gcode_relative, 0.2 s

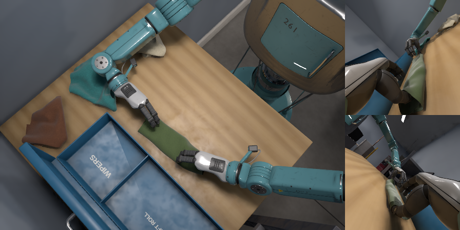R 554 -183 884, 8 66 -75, 9 74 67, 43, tips 15 18 124, 21 75 125, 4 76 125. L 566 -2 883, 24 -44 -87, -41 77 -50, 48, tips 16 -15 124, 21 -78 125, 4 -78 126. Base. Camera 700 41 1773, -22 -20 -96, -69 72 1

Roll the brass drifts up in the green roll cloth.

T1 G91 G1 X0.0 Y0.0 Z0.0 A0.0 B0.0 C0.0 S27.8
T2 G91 G1 X0.0 Y0.0 Z0.0 A0.0 B0.0 C0.0 S32.9
